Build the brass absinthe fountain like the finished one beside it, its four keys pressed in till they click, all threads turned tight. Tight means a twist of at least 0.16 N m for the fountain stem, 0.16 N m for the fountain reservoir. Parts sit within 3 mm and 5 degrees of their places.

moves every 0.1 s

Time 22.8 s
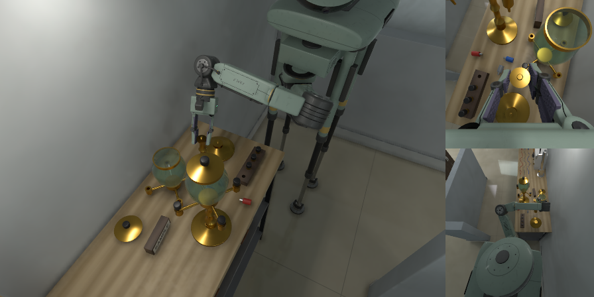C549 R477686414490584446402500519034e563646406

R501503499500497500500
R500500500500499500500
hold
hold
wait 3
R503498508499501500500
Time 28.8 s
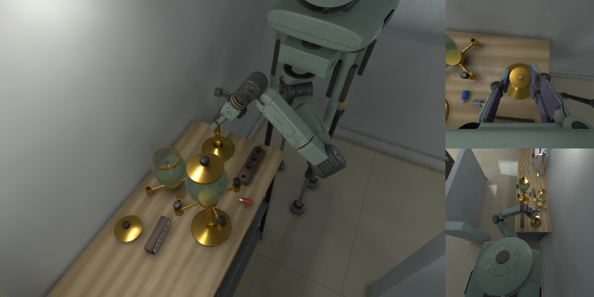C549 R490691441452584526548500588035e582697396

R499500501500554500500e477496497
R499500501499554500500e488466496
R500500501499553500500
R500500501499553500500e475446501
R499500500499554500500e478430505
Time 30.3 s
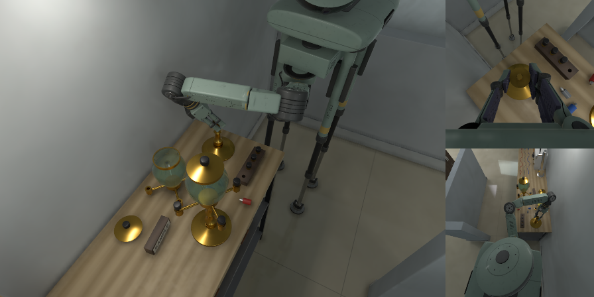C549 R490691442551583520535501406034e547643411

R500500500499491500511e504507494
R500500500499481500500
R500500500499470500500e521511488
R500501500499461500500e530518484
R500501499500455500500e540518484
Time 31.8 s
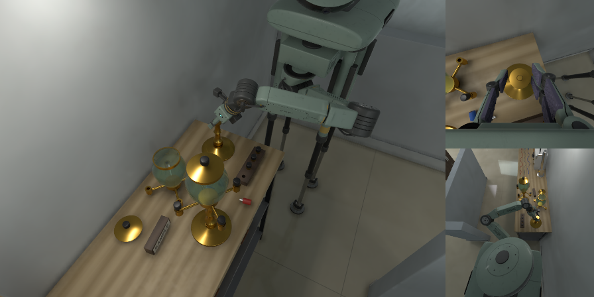C549 R490691442460584537568500574045e602657407

R500500499500516500500
R499501500500533500500
R499501500500543500500
R499501500500549500500
R499501500500551500493
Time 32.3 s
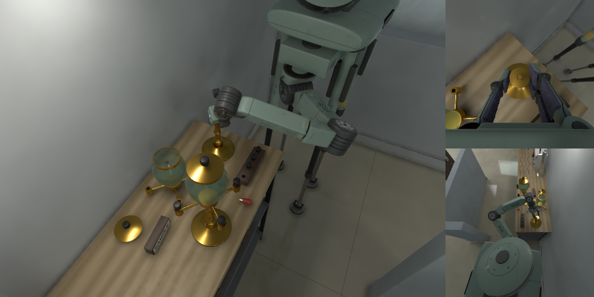C549 R490691441488584553598500522035e582668398

R499501500500553500504e438501497
R499501501500552500500e447477507
R499501501500553500500e452466514
R499501500499552500500e456465518
R500501500499550501500e466452526
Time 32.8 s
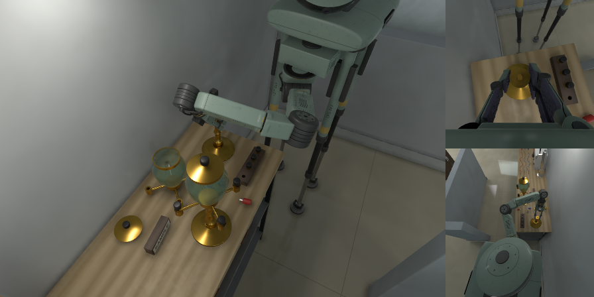C549 R490691441538584539571500430035e553659402

R500501500500547501500e474442534
R500501500500539500500e482453531
R500500500499527500500e488472521
R500500500499514500500
hold
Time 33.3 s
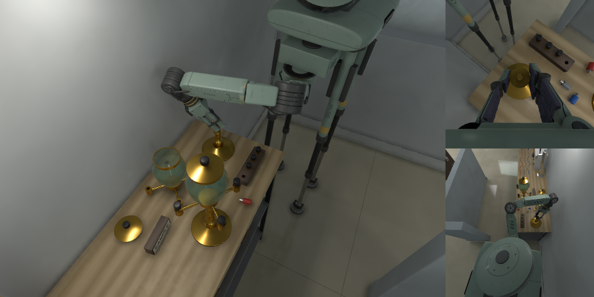C549 R490691442553584510518500402035e545639414

hold
R500500500500490500511e503505496
R499500500500479500500e508514488
R500500500499466500500e517521482
R500500500499456500500e528520481
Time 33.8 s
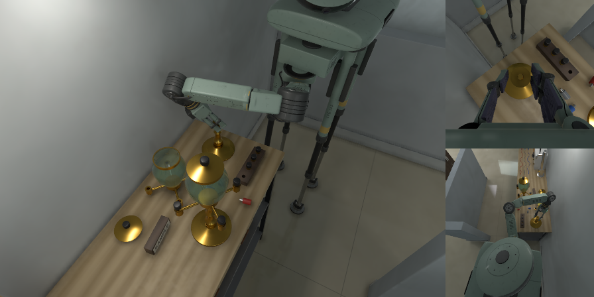C549 R489691442548584525546500411046e549645409

R500501499500451500500e538520481
R500500499501449500500e546519483
R501500500501449500500e551519487
R501500500500448500500e555521490
R500500500500448500500e556519495
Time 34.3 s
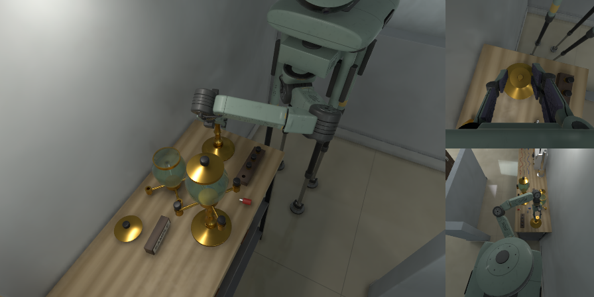C549 R490691441507584554599500486046e574655401

R500499500500448500500e558508504
R500500500501449500500e556499512
R500500500501452500500e550494516
R501500500500462500500e535499512
R500500500500476500483
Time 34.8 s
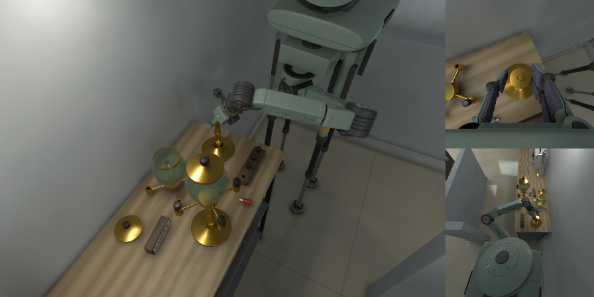C549 R490691442463584540573500568046e601656406

R500501499501496500500e502507498
R500500499500516500500
R499500500500533500500
R499501500500543499500
R499501500500549500500
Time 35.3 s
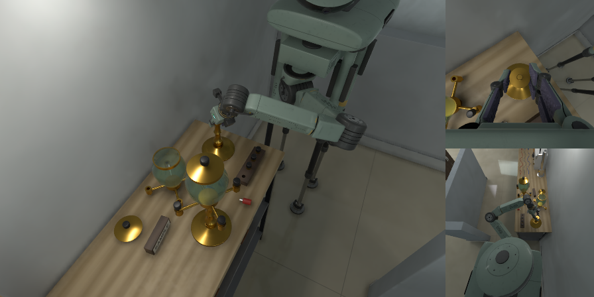C549 R490691441479584550592500539035e589665400

R499501500500552500493e436514489
R499501500500553500504e439500497
R499501500500552500500e447479507
R499501500499553501500e450473512
R499501500499552501500e456469517
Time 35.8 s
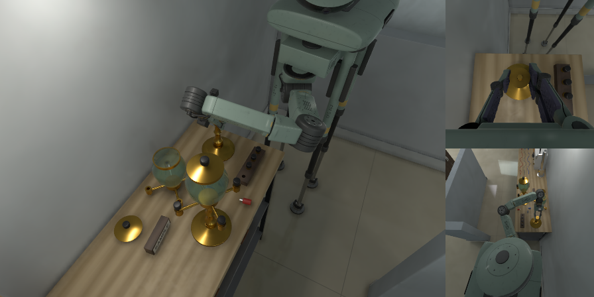C549 R490691441525583549589500455035e558662400

R499501500500552500500e464451527
R499501500500547500500e474444533
R499501500500539501500e482454530
R499500500499527500500e489471522
R499500500500514500500
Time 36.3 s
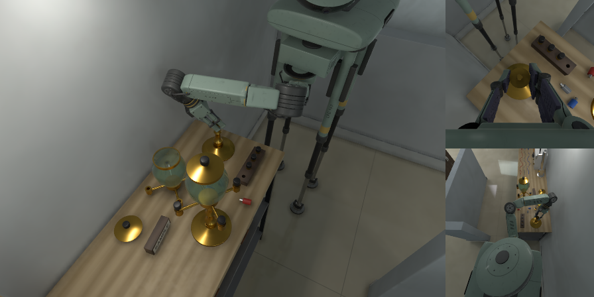C549 R490691441553584513523500403035e545640414

R499500500500505500500
hold
hold
R499500500500491500511e504505495
R499500500500479501500e509514488
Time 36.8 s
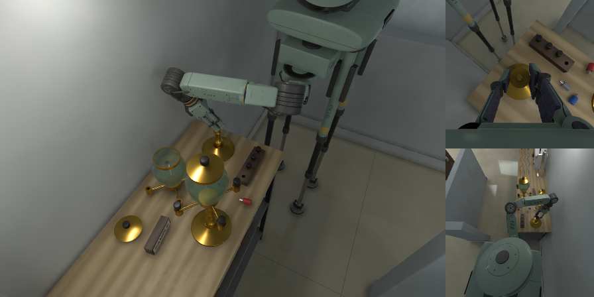C549 R489691442553584513524500403036e545641413

R500500499500467500500e518520482
R501500499500456500500e529519481
R500501500500451500500e538519481
R500500500500449500500e545520483
R500500500500448500500e552520486
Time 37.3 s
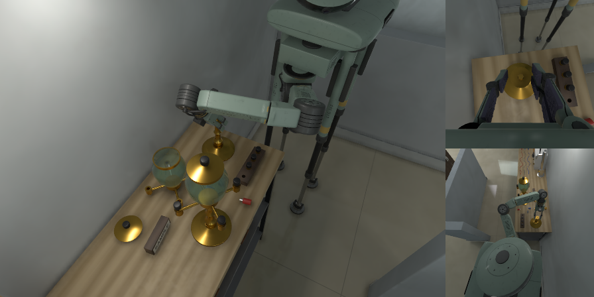C549 R489691442532584544581500442046e562651403

R501500500500449500500e554521490
R500500500500448500500e556518496
R500500500501448500500e558507505
R501500500501449500500e556500511
R501500500500452500500e550496515
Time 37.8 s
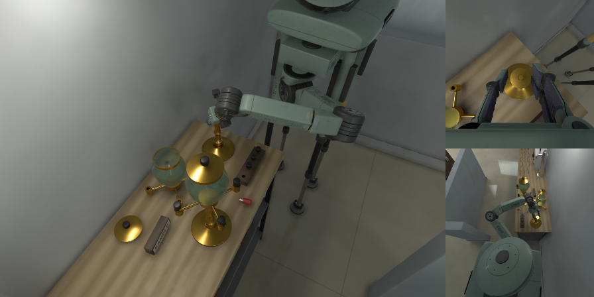C549 R490691441476584549590500544046e593657403

R500500500500463500500e534499512
R500500499500475500483e520499508
R500500499501496500500
R500500500501516500500
R499501500500533499500
